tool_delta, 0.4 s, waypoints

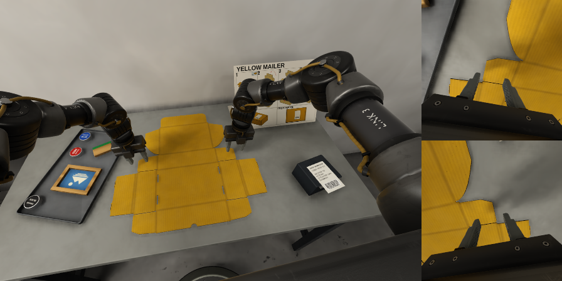R 103 662 511, -7 100 -2, 98 8 16, 50. L -296 661 448, 8 100 1, 98 -8 16, 50. Base. Head -12 50. Camera 710, 0 77 64, 100 0 0

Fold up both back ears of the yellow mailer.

R501483537499500499500 L503506537501500500500 B501500500
